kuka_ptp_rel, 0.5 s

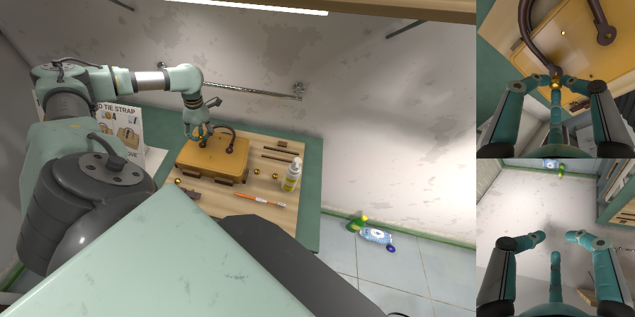R joints 75 65 -43 130 116 -115 6, 478 -298 425, 60 13 -79, -4 99 13, 38, tips 0 -27 147, 23 13 146, -23 13 146. L joints 43 80 -59 100 106 -90 154, 380 514 125, 0 1 -100, 31 -95 -1, 18, tips 0 18 146, 15 -9 146, -15 -8 146. Torso joints 418. Base. Head 42 53. Camera 80 51 695, 44 40 -80, 67 -74 0

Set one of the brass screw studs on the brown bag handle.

R: GRIP(37.8)
L: PTP_REL {A1 -1.68, A2 -1.15, A3 -0.44, A4 -1.65, A5 -1.39, A6 2.81, A7 -1.77}
L: GRIP(3.9)
